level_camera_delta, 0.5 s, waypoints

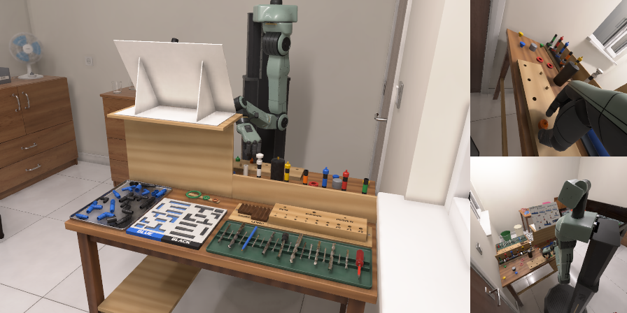R 91 605 1595, 0 100 1, 43 0 -90, 17, tips 19 31 148, 20 81 150, 8 52 89, -14 49 79. Base. Camera 642, 1 35 94, 100 -2 0

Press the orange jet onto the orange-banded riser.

R500507500500500500490t500505500i501490500m500500500r500500500 B500500500
